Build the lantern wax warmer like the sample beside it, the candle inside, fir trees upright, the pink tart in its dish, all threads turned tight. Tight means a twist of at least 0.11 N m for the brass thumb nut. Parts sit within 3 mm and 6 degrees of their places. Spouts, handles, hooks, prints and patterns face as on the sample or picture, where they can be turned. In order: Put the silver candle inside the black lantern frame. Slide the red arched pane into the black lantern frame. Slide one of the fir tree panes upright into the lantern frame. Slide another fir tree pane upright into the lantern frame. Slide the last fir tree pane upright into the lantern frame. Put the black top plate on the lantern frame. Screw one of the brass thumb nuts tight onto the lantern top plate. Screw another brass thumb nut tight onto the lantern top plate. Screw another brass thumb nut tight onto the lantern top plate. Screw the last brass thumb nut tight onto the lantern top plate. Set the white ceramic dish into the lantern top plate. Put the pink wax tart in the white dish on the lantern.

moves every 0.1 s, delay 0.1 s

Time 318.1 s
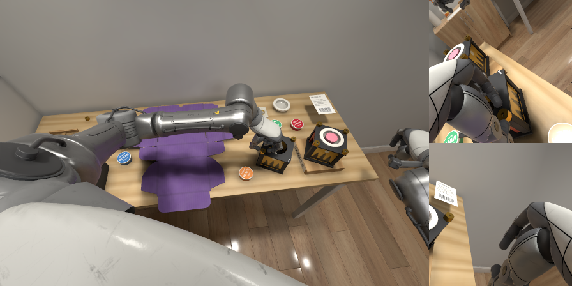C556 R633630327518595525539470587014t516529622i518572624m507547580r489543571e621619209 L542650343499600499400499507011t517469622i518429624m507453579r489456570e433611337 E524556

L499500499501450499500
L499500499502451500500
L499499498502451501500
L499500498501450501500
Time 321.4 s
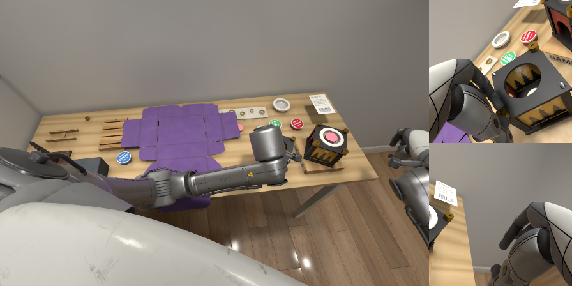C556 R633630328518595525539469587014t516529622i518572624m507547580r489543571e621619210 L542652343500600500468500405003t517463622i519436623m507452573r489456565e454637303 E524556

L499499500500539500500t502478491m500500497
L499499500500540500500t502478491m500500497r500499498
L499499500500540499500t502478491m500499498
L499499500500540499500t502478491m500499498r499499499
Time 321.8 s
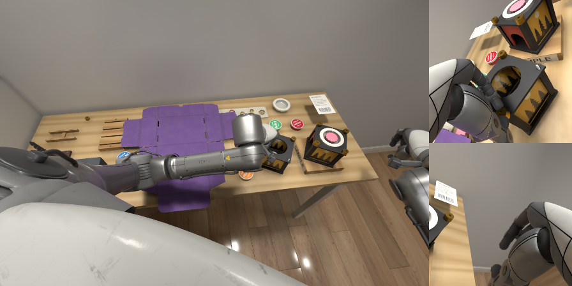C556 R633630328518595525539470587014t516529622i518572624m507547580r489543571e621619209 L542652343499600500422499438003t517463622i519436623m507452569r489455561e440630315 E524556

L499500500499539500500t502478491r499499499
L500500500499539500500t502478491
L499500500499540499500t502478491
L499500500500540499500t502478491
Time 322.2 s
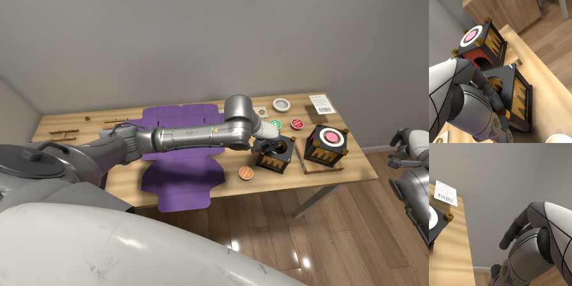C556 R633630327518595525539469587014t516529622i518572624m507547580r489543571e621619209 L542652343499600501400499493003t517463622i519436623m507451567r488454560e432616331 E524556

L499500500500540500500t502478491
L499500500499540500500t502478491
L499500500499539500500t502478491e527477519
L499500500500539501500t502478491
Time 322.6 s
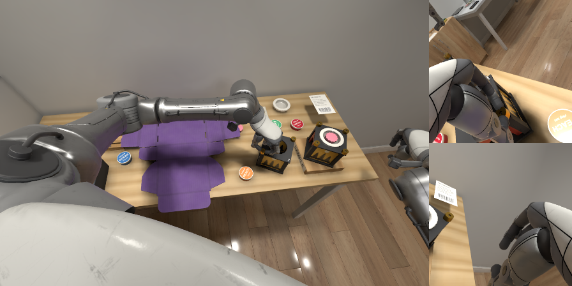C556 R633630327518595525539469587014t516529622i518572624m507547580r489543571e621619209 L542652343500600500414500551003t518463622i519435623m507451567r488454560e436600345 E524556

L499500500500540501500t502479491
L499500500500539500500t502479491
L499500500500533500500t502479491
L499500500500525501500t502479492
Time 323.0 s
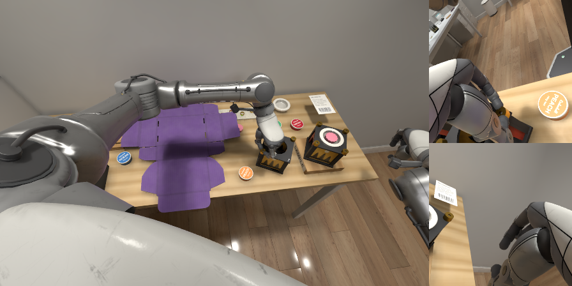C556 R633630327518595525539470587014t516529622i518572624m507547580r489543571e621619209 L542652343501600501457500590003t518463622i519435623m507451567r488454560e450593350 E524556

L499500500500514501500t502479491
Lt502479491
L498500500t502479491
Lt502479491
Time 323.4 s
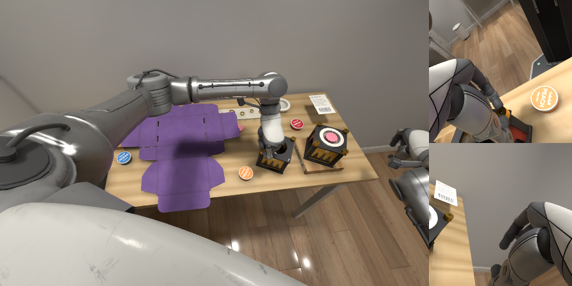C556 R633630327518595525539470587014t516529622i518572624m507547580r489543571e621619209 L542652343500600500479500598003t518463622i519435623m507451567r488454560e456591350 E524556

Lt502479491
L498500500500503500500t502479491
L498500500500506500500t502479491
L498500500499510500500t502479491
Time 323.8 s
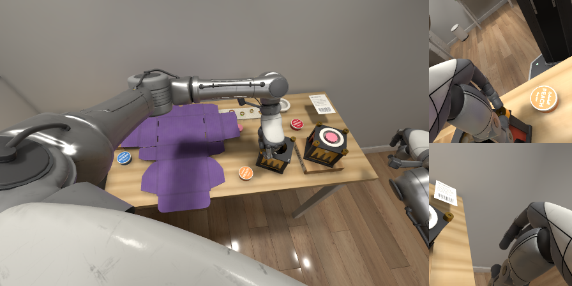C556 R633630327518595525539469587014t516529622i518572624m507547580r489543571e621619209 L542652343500600501481499598003t518463622i518435623m507451567r488454560e457591350 E524556

L498500500499514500500t502479491
L498500500500514500500t502479492
L499500499500511500500t502479492
L498500500500506500500t502479492
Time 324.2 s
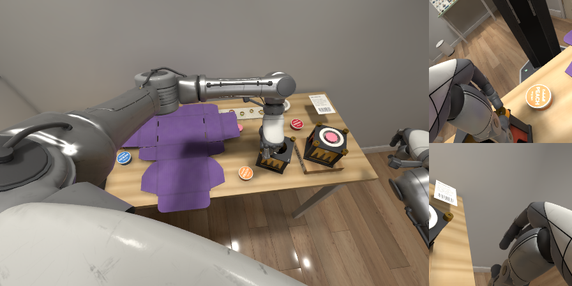C556 R633630327518595525539470587014t516529622i518572624m507547580r489543571e620619209 L542652343500600500499500600003t518463622i518435623m507451567r488454560e461590350 E524556

L498500500t502479491
Lt502479491
Lt502479491
Lt501479491
L498500500500503500500t501479491
L498500500500505500500t501479491
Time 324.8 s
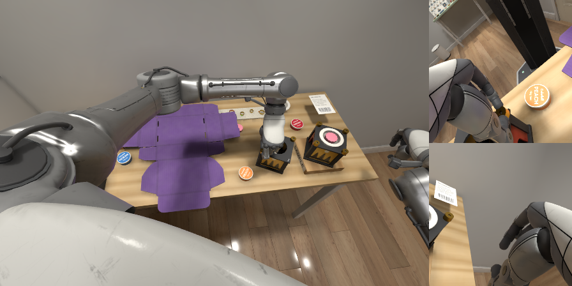C556 R633630327518595525539469587014t516529622i518572624m507547580r489543571e620619209 L542652343500600500502500600003t518462622i518434623m507451567r488454560e463589350 E524556

L498500499500510500500t501479491
L498500499500514500500t501479491
L498500500500514500500t501479491
L498500500500511500500t501479491
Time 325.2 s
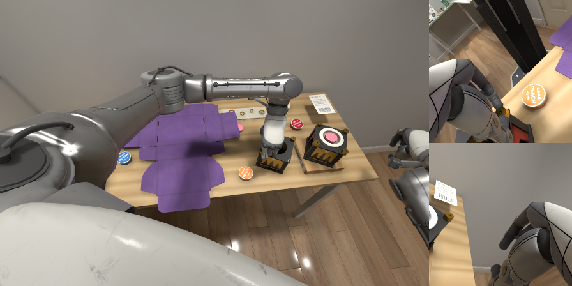C556 R633630327518595525539470587014t516529622i518572624m507547580r489543571e620619209 L542652343500600500515500599003t518462622i518434623m507451567r488454560e466588350 E524556

Lt501479491i505523487
Lt501479491
L499500500500501500500t501479491
Lt501479491
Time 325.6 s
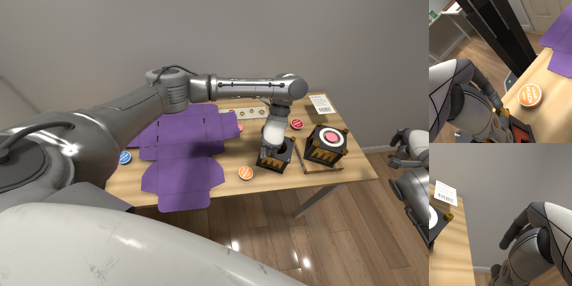C556 R633630327518595525539469587014t516529622i518572624m507547580r489543571e621619209 L542652343500600500524500597003t518463622i518434624m507451567r488454560e469588350 E524556

Lt501479491
L499500500500503500500t501479491
L499500500500505500500t501479491
L499500499500510500500t501479491
L499500499500514500500t501479492
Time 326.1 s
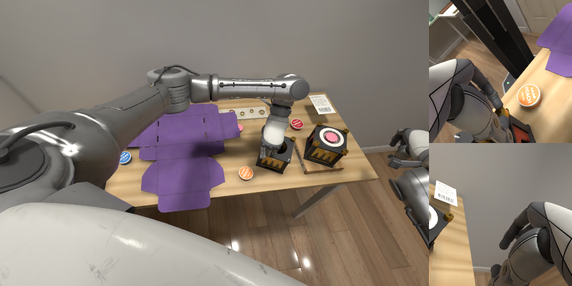C556 R633630327518595525539469587014t516529622i518572624m507547580r489543571e621619209 L542652343500600501528500596003t518463622i518434624m507451567r488454560e470587350 E524556

L500500499499513500500t501479491e514492500
L500500499500510500500t501479492
Lt501479491
L500500499500502500500t501480491
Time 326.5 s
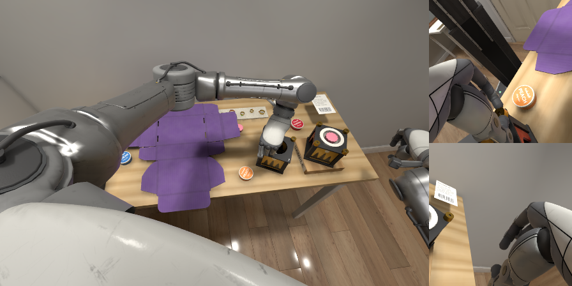C556 R633630327518595525539470587014t516529622i518572624m507547580r489543571e621618209 L542652343500600500544500590003t518462622i518434624m507451567r488454560e474585350 E524556

Lt501480491
Lt501480491
L499499499t501480492
Lt501480492
Lt501480492
Lt500480492i505524486
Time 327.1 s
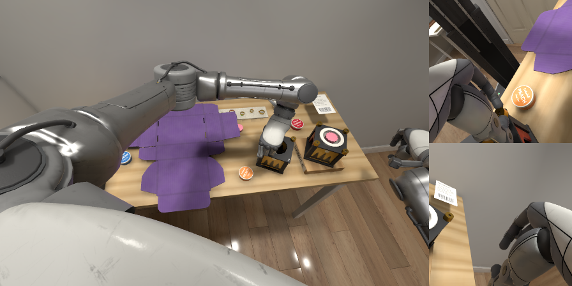C556 R633630327518595525539470587014t516529622i518572624m507547580r489543571e621618209 L542652343500600500545500589003t518462622i518434624m507451567r488454560e474585349 E524556

L499499499500500500500t500480492
Lt500480492
Lt500480492
Lt500480492
Lt500481492i505523487
Lt500490497i502512495
Lt500501500i500501500
Li500499500
Lt500501500
Lt500501500i500499500
Lt500501500i500499500
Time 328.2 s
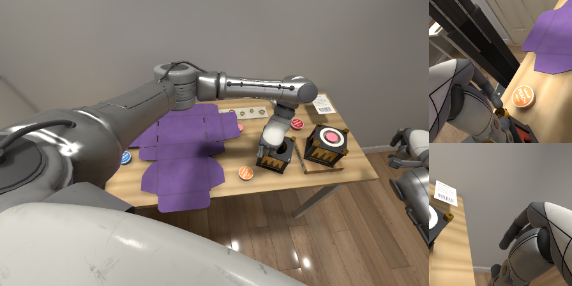C556 R633630327518595525539470587014t516529622i518572624m507547580r489543571e621618209 L542652343500600500545500589006t517465622i518432624m507451567r488454560e474585350 E524556

Lt499505500i499495500m500500501r500501501
Lt499506500i499494499m500501506r500502505
Li499496499m500502508r501501506
Lt500502500i500499499m500502508r501501506
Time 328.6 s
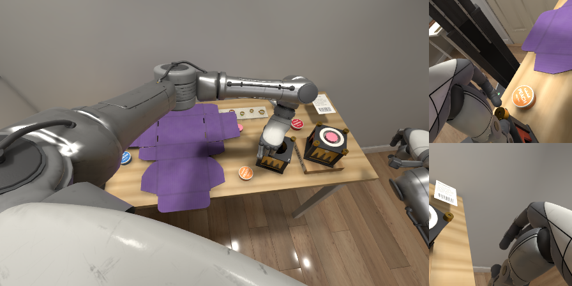C556 R633630327518595525539470587014t516529622i518572624m507547580r489543571e621618209 L542652343500600500545500589013t516469622i518428624m507452571r489455563e474585349 E524556

Li500501500m500500506r500501506
Lm500500505r500501505
hold
Lr500500502
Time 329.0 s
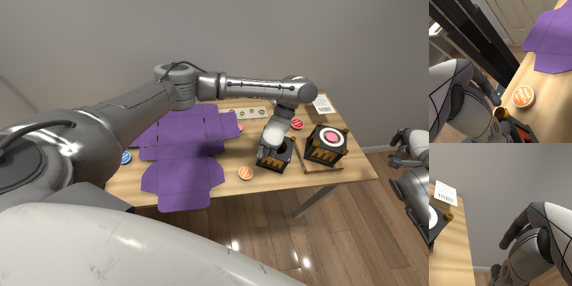C556 R633630327518595525539470587014t516529622i518572624m507547580r489543571e621618209 L542652343500600500545500589014t516470622i518428623m507453579r489456570e474585349 E524556

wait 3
L498499499
hold
hold
L498497499t500501500
L499487499i500499500e501484506
L499476500501499499500e498476510
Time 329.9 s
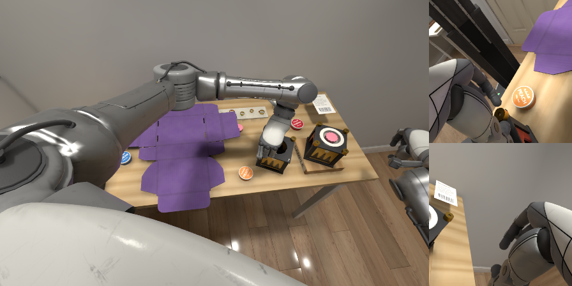C556 R633630327518595525539470587014t516529622i518572624m507547580r489543571e621618209 L542651342500600500545500589014t516471622i518428624m507453580r489456571e474582351 E524556

L494474505501493497500e486481511
L488479510502487495500
L485486514503484494500
L484493514503483494500
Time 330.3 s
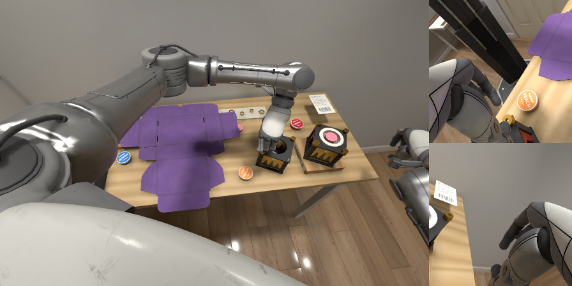C556 R633630327518595525539470587014t516529622i518572624m507547580r489543571e620618209 L539641346505600504533495594015t516471622i518427624m507453580r489456571e462576356 E524556

L484495514503482494500
L484495513503482493500e463507500
L484495513503483493500e463509497
L483495513503482493500
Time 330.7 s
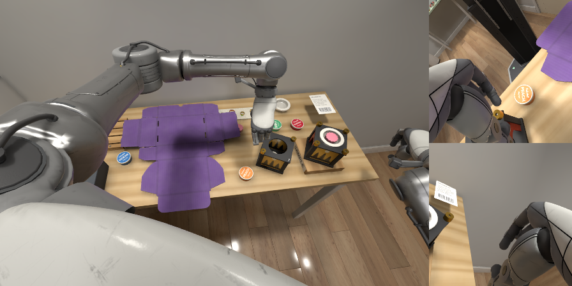C556 R633630327518595525539470587014t516529622i518572624m507547580r489543571e621618209 L534639352511599510509489599015t516471622i518427624m507453580r489456571e450577356 E524556

L481496514503482494500
L478497514503483494500
L475497513503482494500
L472498513503482495500
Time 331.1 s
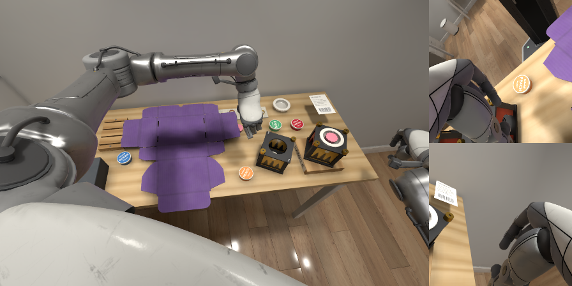C556 R633630327518595525539470587014t516529622i518572624m507547580r489543571e621618209 L526638358517597518481485597015t516471622i518427624m507453580r489456571e433579355 E524556

L467500513502482495500
L463500513502482495500
L458502513502482496500
L454503513501481497500
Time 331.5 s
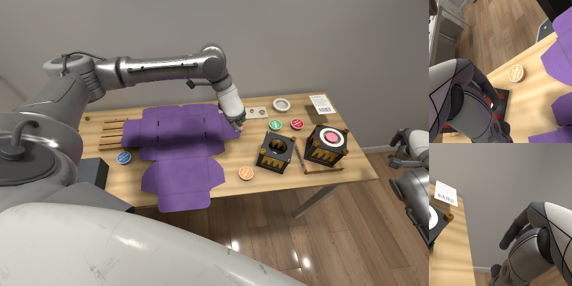C556 R633630327518595525539470587014t516529622i518572624m507547580r489543571e621618209 L513637365518595526454484587015t516471622i518427624m507453580r489456571e413579349 E524556

L451504513501481497500e454490477
L450504512501483498500e456486476
L449505511500484498500e460484475
L448506511500484498500
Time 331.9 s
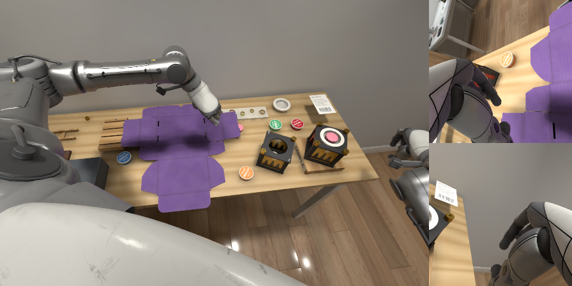C556 R633629327518595525539469587014t516529622i518572624m507547580r489543571e621618209 L489639372513594533428486568015t516471622i518427624m507453580r489456571e388572336 E524556

L447506510500484499500
L447506510500484499500
L448505510500484499500
L449505511500484499500
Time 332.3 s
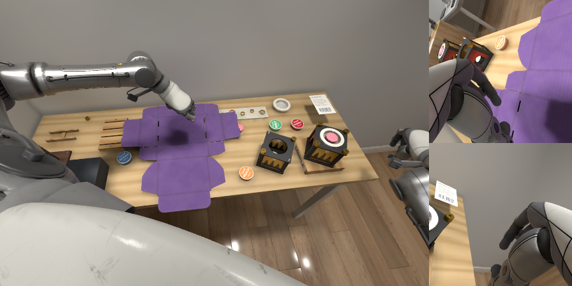C556 R633630327518595525539469587014t516529622i518572624m507547580r489543571e621618209 L469642377507594534415488551015t516471622i518427624m507453580r489456571e377566328 E524556

L449506511500484499500
L447506511500484499500
L448505511501484499500
L448506510501483499500
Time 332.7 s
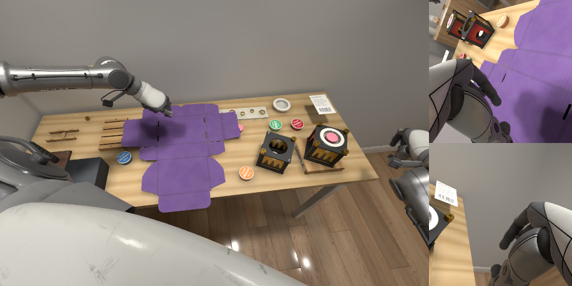C556 R633630328518595525539470587014t516529622i518572624m507547580r489543571e621618209 L446645383501594535405490529015t516471622i518427624m507453580r489456571e368557318 E524556

L448506510500483499500
L448507511500483499500e494487491
L448507511501482499500e495490492
L449508511501482499500e496495493
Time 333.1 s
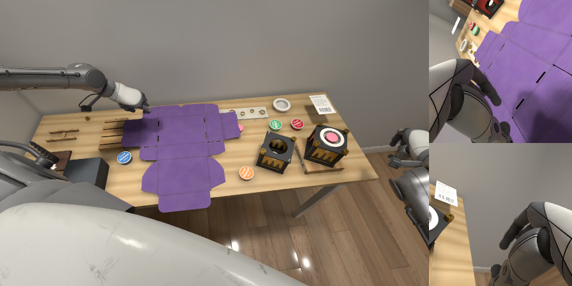C556 R633630328518595525539469587014t516529622i518572624m507547580r489543571e621619209 L422648389494594534400492503015t516471622i518427624m507453580r489456571e364550312 E524556

L449508510501481499500
L450508510501481499500
L451509510501481499500
L452510509501481499500
